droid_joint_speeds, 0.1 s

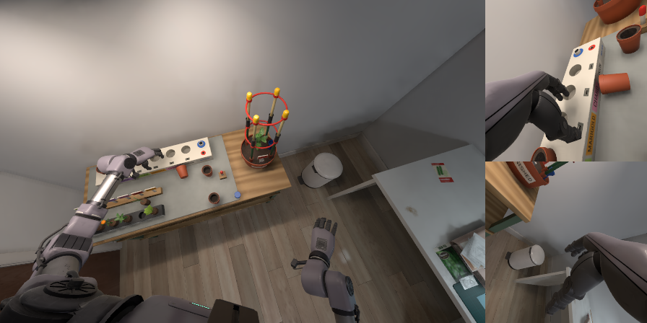R joints -43 22 133 150 47 -160, 281 -314 171, 24 -51 -83, 97 11 21, 96, tips 15 -12 123, 26 105 124, 5 106 125, -16 106 122, -40 102 103. L joints -5 46 82 64 -43 -35, 439 546 129, 5 7 -100, -94 33 -3, 68, tips 15 -5 125, 24 -88 126, 5 -88 126, -11 -40 66, -27 -38 59. Torso joints 674. Base. Camera 217 14 923, 39 9 -92, 23 -97 0

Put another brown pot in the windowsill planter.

[-0.01, 0.00, 0.00, 0.00, 0.00, 0.01, 0.00, 0.000, 0.000, 0.000, 0.000, 0.000, 0.000, 0.000, 0.000, 0.000, 0.000, 0.000, 0.000, 0.000, 0.000, 0.000, -0.01, -0.17, 0.16, 0.15, -0.20, -0.71, 0.29, 0.000, 0.000, 0.000, 0.000, 0.000, 0.000, 0.000, 0.000, 0.000, 0.000, 0.000, 0.000, 0.000, 0.000, 0.000, 0.000, 0.000, 0.000, 0.00]
